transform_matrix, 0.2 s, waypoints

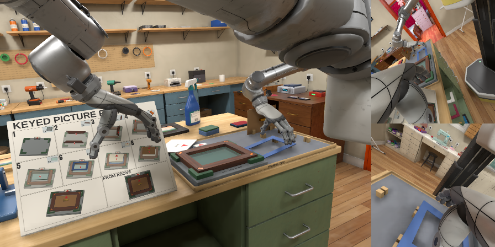R 454 -308 912, -3 -12 -99, -97 26 0, 104, tips 7 -24 126, 25 127 125, 7 128 126, -11 128 122. L 446 365 1068, 0 0 -100, 5 100 0, 104, tips 7 24 126, 25 -126 126, 7 -127 126, -12 -127 123. Base. Camera -61 605 1266, 74 -61 -26, -65 -76 -7
right matrix: -0.259 -0.965 -0.030 0.454 -0.958 0.261 -0.120 -0.308 0.124 -0.002 -0.992 0.912; gripper: 0.104; thumb: 0.007 -0.024 0.126; index: 0.025 0.127 0.125; middle: 0.007 0.128 0.126; ring: -0.011 0.128 0.122
left matrix: -0.999 0.051 -0.001 0.446 0.051 0.999 0.003 0.365 0.001 0.003 -1.000 1.068; gripper: 0.104; thumb: 0.007 0.024 0.126; index: 0.025 -0.126 0.126; middle: 0.007 -0.127 0.126; ring: -0.012 -0.127 0.123
base: 0.000 0.000 0.000

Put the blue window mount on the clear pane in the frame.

right matrix: -0.267 -0.963 -0.038 0.454 -0.955 0.270 -0.126 -0.309 0.132 0.003 -0.991 0.897; thumb: 0.007 -0.026 0.125
left matrix: -0.999 0.051 -0.001 0.447 0.051 0.999 0.002 0.365 0.001 0.002 -1.000 1.068; gripper: 0.103; thumb: 0.007 0.025 0.126; ring: -0.011 -0.128 0.122
